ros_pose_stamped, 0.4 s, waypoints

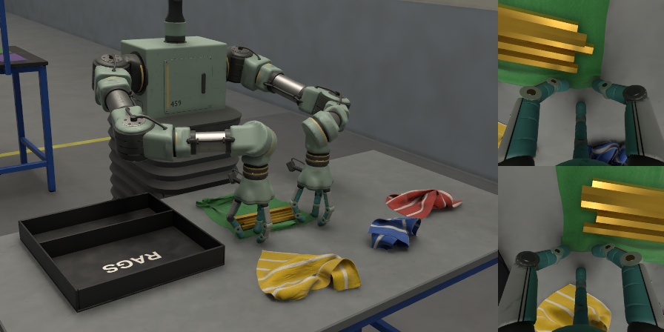R 560 -87 15, 0 0 -100, 48 88 0, 39, tips 0 -27 146, 23 13 146, -24 14 147. L 568 102 15, 0 0 -100, -57 82 0, 39, tips 0 27 146, 23 -14 146, -25 -14 147. Base. Camera 1580 -873 655, -75 56 -34, 59 81 4
right_pose: {position: {x: 0.5603, y: -0.0872, z: 0.0150}, orientation: {x: 0.246, y: 0.969, z: 0.001, w: 0.001}}
right_gripper: {position: 0.0387}
right_thumb: {thumb_x: 0.0000, thumb_y: -0.0274, thumb_z: 0.1462}
right_index: {index_x: 0.0235, index_y: 0.0135, index_z: 0.1462}
right_middle: {middle_x: -0.0240, middle_y: 0.0138, middle_z: 0.1468}
left_pose: {position: {x: 0.5679, y: 0.1017, z: 0.0153}, orientation: {x: -0.301, y: 0.954, z: 0.001, w: 0.001}}
left_gripper: {position: 0.0394}
left_thumb: {thumb_x: 0.0000, thumb_y: 0.0274, thumb_z: 0.1459}
left_index: {index_x: 0.0233, index_y: -0.0143, index_z: 0.1461}
left_middle: {middle_x: -0.0245, middle_y: -0.0143, middle_z: 0.1471}
base: {forward: 0.0000, left: 0.0000, turn_left: 0.000}

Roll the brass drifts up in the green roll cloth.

right_pose: {position: {x: 0.5582, y: -0.0852, z: 0.0105}, orientation: {x: 0.246, y: 0.969, z: 0.000, w: 0.000}}
right_gripper: {position: 0.0249}
right_thumb: {thumb_x: 0.0000, thumb_y: -0.0205, thumb_z: 0.1471}
right_index: {index_x: 0.0180, index_y: 0.0102, index_z: 0.1471}
right_middle: {middle_x: -0.0160, middle_y: 0.0091, middle_z: 0.1468}
left_pose: {position: {x: 0.5666, y: 0.0989, z: 0.0107}, orientation: {x: -0.299, y: 0.954, z: 0.000, w: 0.002}}
left_gripper: {position: 0.0244}
left_thumb: {thumb_x: 0.0000, thumb_y: 0.0208, thumb_z: 0.1463}
left_index: {index_x: 0.0174, index_y: -0.0101, index_z: 0.1464}
left_middle: {middle_x: -0.0154, middle_y: -0.0092, middle_z: 0.1461}
base: {forward: 0.0002, left: 0.0000, turn_left: 0.000}
